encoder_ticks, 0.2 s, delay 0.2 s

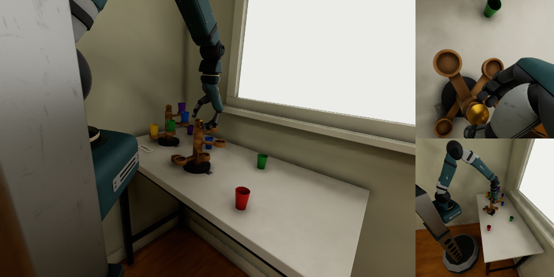R joints 33 24 110 46 77, 466 -220 195, 21 56 -80, -27 -75 -60, 38, tips 14 21 124, 22 73 125, 4 75 125. Torso joints 667. Base. Camera -238 -230 367, 94 -3 -33, -1 -100 6
2422,2316,3298,2577,2923,38,14,21,124,22,73,125,4,75,125,667,0,0,2048

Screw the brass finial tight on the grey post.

2408,2364,3217,2610,2399,37,15,21,125,21,73,125,4,73,125,667,0,0,2048
